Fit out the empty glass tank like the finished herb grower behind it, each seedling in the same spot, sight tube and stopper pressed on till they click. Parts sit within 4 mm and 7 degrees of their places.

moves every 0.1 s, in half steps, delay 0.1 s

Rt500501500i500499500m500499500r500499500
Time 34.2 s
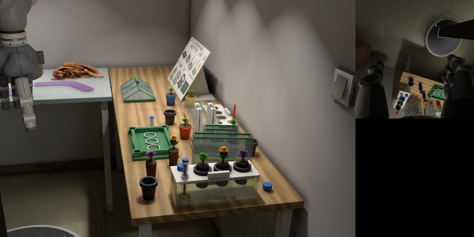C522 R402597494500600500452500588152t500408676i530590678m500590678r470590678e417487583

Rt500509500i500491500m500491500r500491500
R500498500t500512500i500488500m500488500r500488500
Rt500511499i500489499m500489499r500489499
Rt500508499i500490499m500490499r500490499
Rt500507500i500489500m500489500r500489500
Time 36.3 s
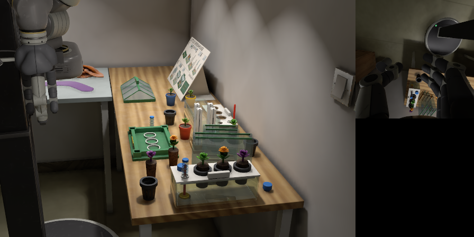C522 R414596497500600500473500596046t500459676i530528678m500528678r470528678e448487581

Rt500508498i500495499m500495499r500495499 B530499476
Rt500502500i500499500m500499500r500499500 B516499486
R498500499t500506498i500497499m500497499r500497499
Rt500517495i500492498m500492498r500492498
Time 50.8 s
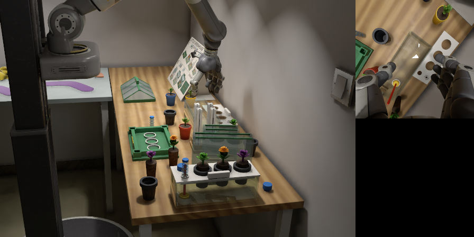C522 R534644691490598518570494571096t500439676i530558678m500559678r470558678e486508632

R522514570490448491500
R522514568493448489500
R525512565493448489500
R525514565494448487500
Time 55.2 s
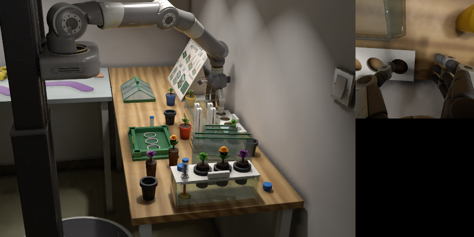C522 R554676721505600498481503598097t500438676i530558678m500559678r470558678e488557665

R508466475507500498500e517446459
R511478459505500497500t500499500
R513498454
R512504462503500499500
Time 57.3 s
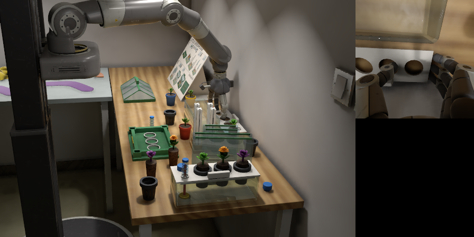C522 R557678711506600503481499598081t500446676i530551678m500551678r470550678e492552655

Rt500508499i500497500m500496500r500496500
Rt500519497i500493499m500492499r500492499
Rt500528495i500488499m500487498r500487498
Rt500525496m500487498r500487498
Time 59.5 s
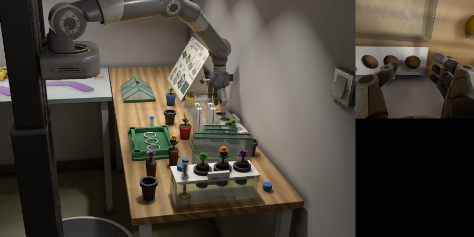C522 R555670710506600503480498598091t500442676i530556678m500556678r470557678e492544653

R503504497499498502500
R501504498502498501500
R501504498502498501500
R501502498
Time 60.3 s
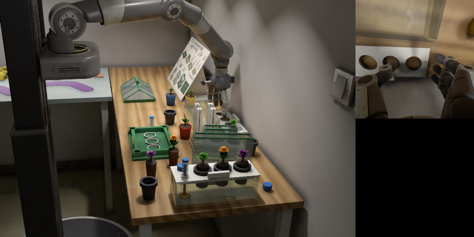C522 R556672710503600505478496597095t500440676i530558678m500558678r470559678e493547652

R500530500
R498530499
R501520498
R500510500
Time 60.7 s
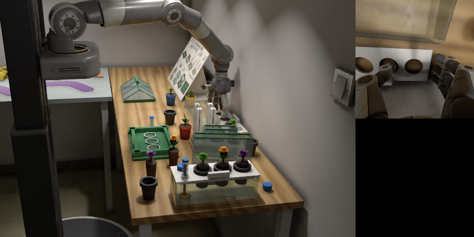C522 R556678710503600505477496597095t500440676i530558678m500558678r470559678e493552653

R500504500
hold
hold
Rt500507500i500494500m500494500r500493500
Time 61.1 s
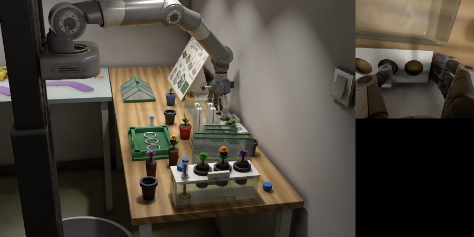C522 R556678710504600504477497597095t500439676i530558678m500558678r470559678e493552653

Rt500514500i500488500m500488500r500487500
Rt500513500i500488500m500488500
Rt500512500i500490500m500495500r500495500
Rt500501500i500499500
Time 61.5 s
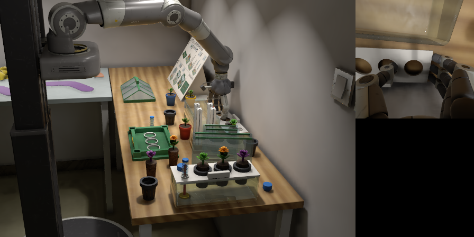C522 R556678709504600504477497597081t500445676i530549678m500549678r470549678e493552653

Rt500514499i500495500m500494500r500494500
Rt500525497i500489499m500488499r500488499
Rt500532494i500485498m500484498r500484498
hold
Rt500532494i500483498m500483498r500483498
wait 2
R497498501
R497490501
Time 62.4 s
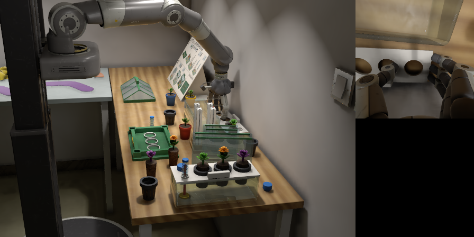C522 R556678709504600504477497597078t500447675i530548678m500548678r470548678e493552653

R498478499
R496470499
R494468498
R494472498
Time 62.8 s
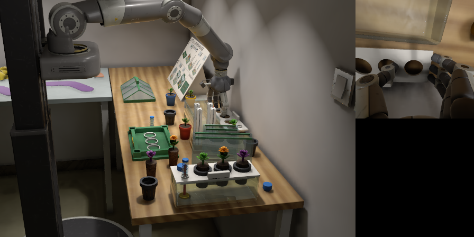C522 R555674710503600505477496597078t500447675i530548678m500548678r470548678e493548652

R498484499
R500494500
hold
hold
hold
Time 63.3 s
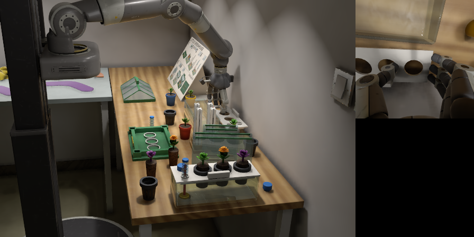C522 R555671709503600505477496597078t500447675i530548678m500548678r470548678e493545651

R501464498
R500428500
R500404500
R494402498
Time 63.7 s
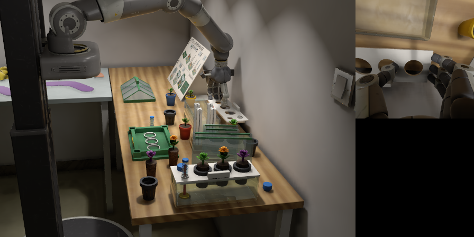C522 R555661709504600505477496597078t500447675i530548678m500548678r470548678e493539650

R485404495
R470410490
R447430481498502499500
R431454474498504499500
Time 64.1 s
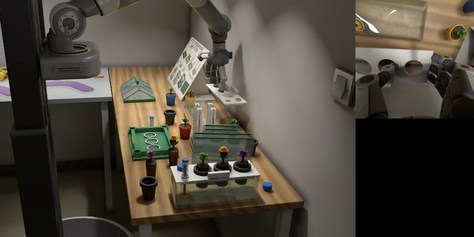C522 R550641708504600505477496597078t500447675i530548678m500548678r470548678e488521646

R425480472497504501500
R427494472497504501500
R429508473498504499500
R432516476498504499500
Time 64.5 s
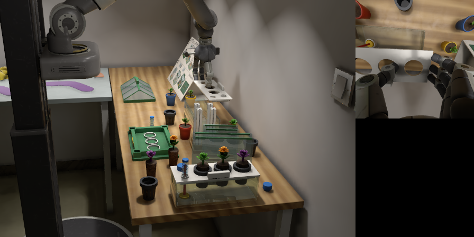C522 R534637702505600505480496598078t500447675i530548678m500548678r470548678e481506642

R452524485
R479526493
R495518496
R499506497
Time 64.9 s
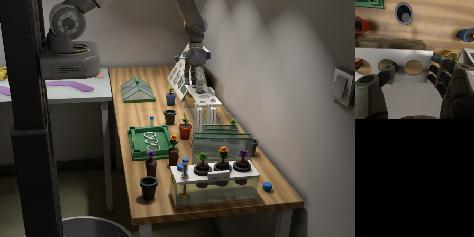C522 R526642699505600504481497598078t500447675i530548678m500548678r470548678e479502642

hold
hold
hold
R500518500
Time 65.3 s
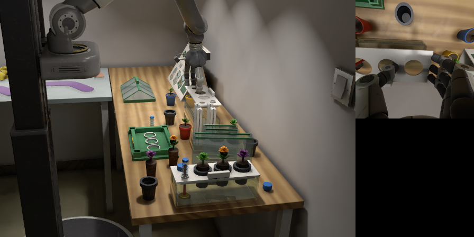C522 R525643699505600504481497598078t500447675i530548678m500548678r470548678e479502642

R500534500
R500544500e519530506
R501544503e517530506
R500536500e511524510
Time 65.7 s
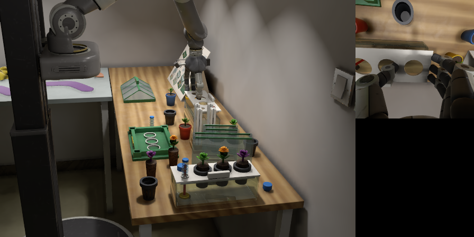C522 R525650699505600504481497598078t500447675i530548678m500548678r470548678e482507643

R498526499e508516509
R498522499e506514508
R499520497e504512508
R500510500e500506506
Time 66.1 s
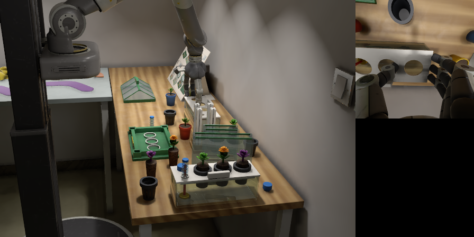C522 R525657699505600504481497598078t500447675i530548678m500548678r470548678e484511645

Re499502504
hold
hold
R501500498500500500500t500524497i500487499m500487499r500487499
Rt500508500i500496500m500496500r500496500
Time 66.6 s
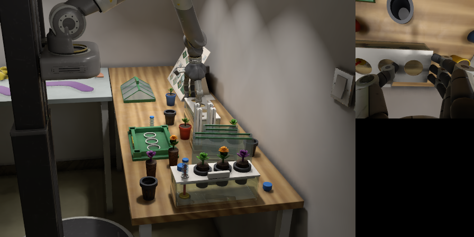C522 R525657699505600504481497598078t500447675i530548678m500548678r470548678e484512645

R500500500t500499500i500501500m500501500r500501500
Rt500498500i500502500m500502500r500502500
Rt500497500i500503500m500503500r500503500
Rt500496500i500504500m500504500r500504500
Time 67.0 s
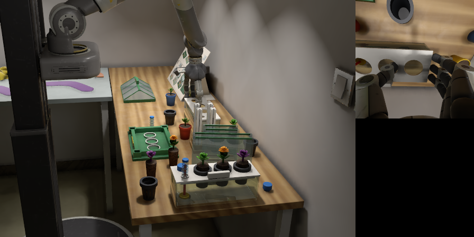C522 R525658699505600504481497598081t500445676i530550678m500550678r470549678e484513645

Rt500495500i500506500m500506500r500506500
Rt500498500
Ri500503500m500503500
hold
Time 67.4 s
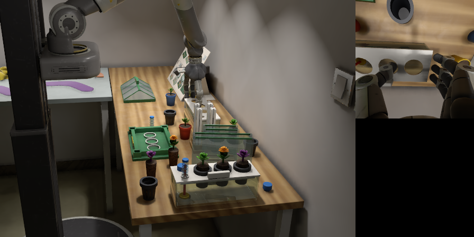C522 R525658699505600504481497598090t500441676i530555678m500555678r470555678e484512645

hold
hold
R495464496
R484436491
R453446476499500502500
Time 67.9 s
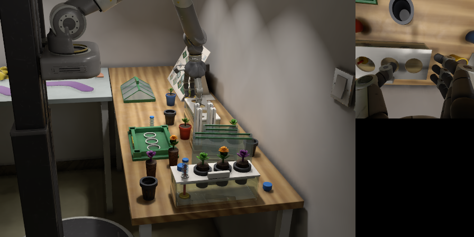C522 R525653698505600504481497598091t500441676i530556678m500556678r470556678e483510645

R424478461498500506500
R414500455496500505500
R414512455496500505500
R421522460496500505500
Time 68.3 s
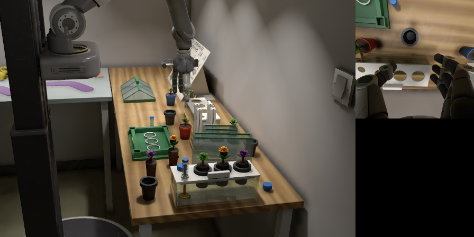C522 R509649690503600503481498598091t500441676i530556678m500556678r470556678e477499641

R434530464498500506500
R455534475499500504500
R478532489
R492520498
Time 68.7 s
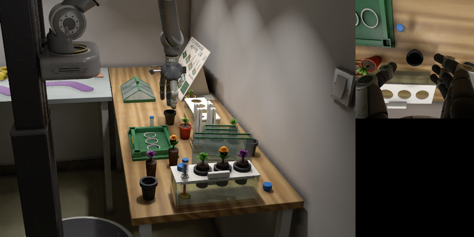C522 R496655684500600502481498598091t500441676i530556678m500556678r470556678e474497643

hold
hold
hold
R500500500
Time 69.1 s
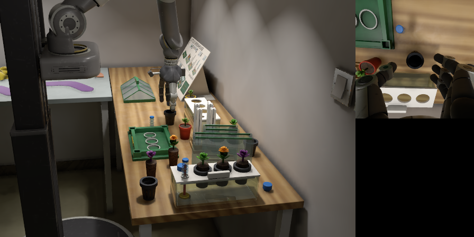C522 R496657684500600501481499598091t500441676i530556678m500556678r470556678e475499645

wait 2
R500526500t500509500i500492500m500492500r500491500
R500548500t500513500i500488500m500488500r500488500
R500550500m500488500r500488500
R500534500t500505500i500498500m500498500r500498500
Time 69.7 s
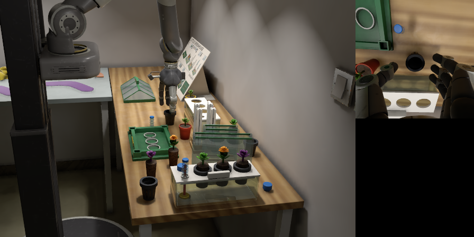C522 R496662683499600501481499598080t500447676i530550678m500550678r470550678e477503647

R500516500t500517498i500492499m500492499r500492499
Rt500504500i500497500m500497500r500498500
Rt500517497i500489499m500489499r500490499
Rt500495501i500501500m500501500r500501501
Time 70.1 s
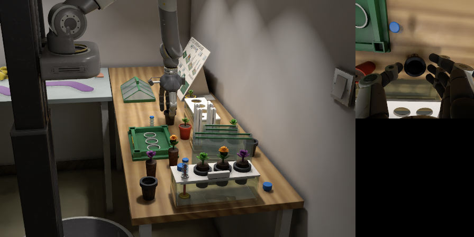C522 R496667684500600501481499598059t500460675i530542678m500542678r470542677e478506650

Rt500502501i500497500m500497500r500497500
Rt500497501i500495500m500501500r500496500
Ri500495500r500495500
Ri500495500r500495500
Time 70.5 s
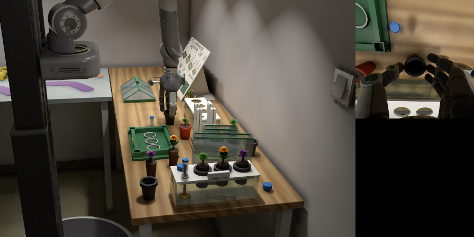C522 R496667684500600501481499598056t500460676i530539678m500540678r470539678e478506650

Ri500501500r500501500
Rt500504500i500499500m500498500r500499500
Rt500503500i500498500m500497500r500498500
Rt500505500m500495500
Rt500501500i500500501m500499500r500501500
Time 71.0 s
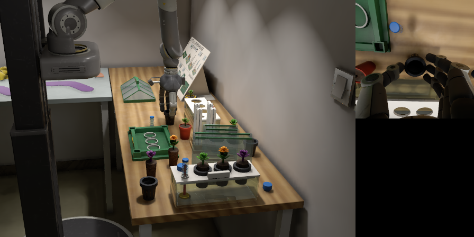C522 R496667684500600501481499598055t500461676i530535678m500540678r470535678e478506650

Rt500504499i500499500m500498500r500499500
Rt500507498i500498499m500497499r500498499
Rt500508498i500496498m500495499r500497499
Ri500497499
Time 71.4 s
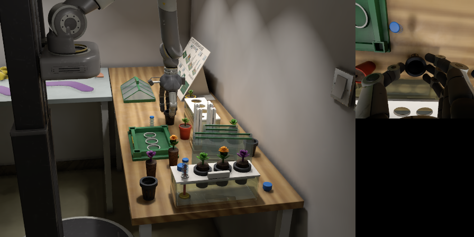C522 R496667684500600501481499598053t500464675i530533678m500540678r470533677e478506650

Rt500507499i500497500m500492499r500497500
hold
hold
Ri500498500m500490499r500498500
R500494500t500506499
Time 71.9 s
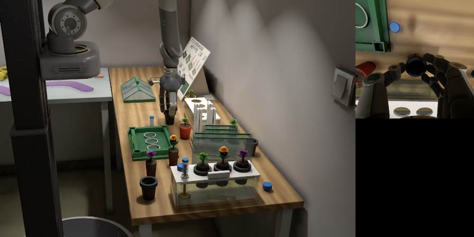C522 R496667684500600501481499598051t500466675i530529677m500541678r470530677e478506650

R500466500
R504432501
R513410506
R526406510
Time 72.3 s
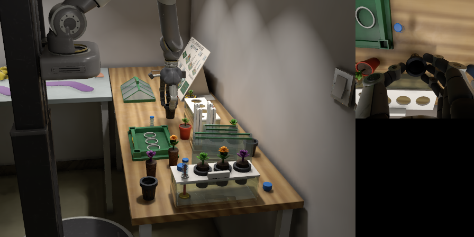C522 R496657684500600502481498598051t500466675i530528677m500540678r470529677e476500646

R546416521
R564430529
R581452536
R588470541
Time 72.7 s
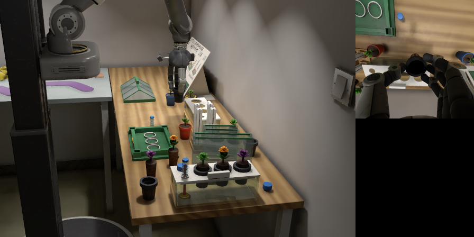C522 R508639689500600502481499598051t500466675i530528677m500540678r470529677e472493637

R584486540
R573500534
R548514522
R524524510
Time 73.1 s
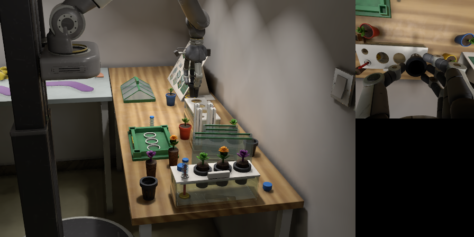C522 R525637697499600501481499598051t500466675i530528677m500540678r470529677e479500639

R510518503
hold
hold
hold
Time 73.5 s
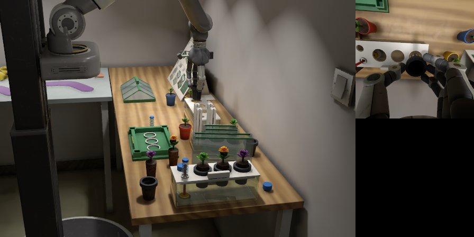C522 R527640697500600501481499598051t500466675i530528677m500540678r470529677e481504640

hold
R500526500
R500550500
R500556500
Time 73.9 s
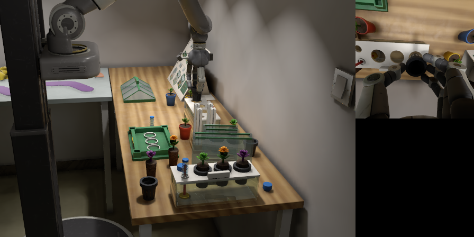C522 R527644697499600501481499598051t500466675i530528677m500540678r470529677e482505641

R502548501
R500536500
R498524499
R500512500
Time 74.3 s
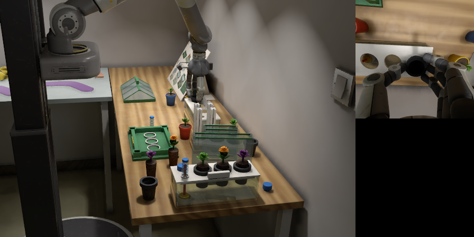C522 R527654698500600501481499598051t500466675i530528677m500540678r470529677e485512643

hold
hold
hold
Rt500503500m500495499
Rt500500501m500499500
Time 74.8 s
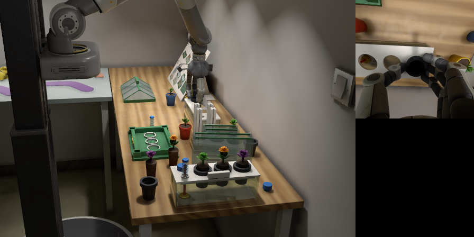C522 R527655698500600501481499598051t500466675i530528677m500540678r470529677e485513644

Rt500499500i500502500m500502500r500502500
Rt500498499i500503500m500503500r500503500
Rt500496499i500505500m500504500r500505500
Rt500493500i500510501m500506500r500509501
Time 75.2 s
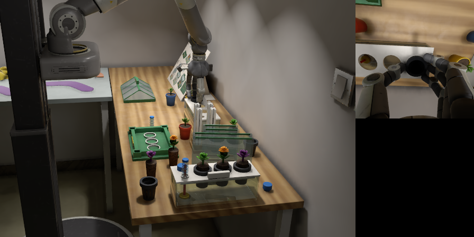C522 R527655698500600501481499598056t500464675i530530677m500543678r470530677e485513644

Ri500510501m500504500r500509501
Rm500500499
Rm500496499r500504500
Ri500502500m500495500r500502500
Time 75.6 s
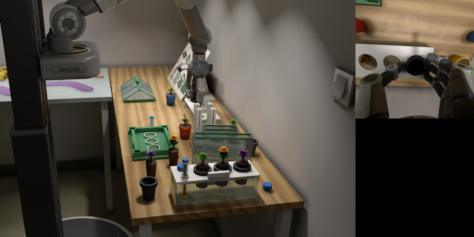C522 R527655698500600501481499598065t500458676i530540678m500546678r470539678e485513644

hold
hold
R493470483t500494500i500506500m500504500r500506500
R484442465
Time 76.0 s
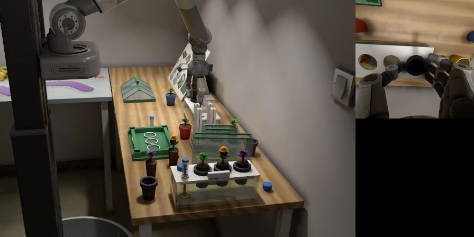C522 R527654697500600501481499598061t500457676i530541678m500542678r470541678e485513644

R470442438500496500500
R458460415500494500500
R455478406499492502500
R453488403499490502500
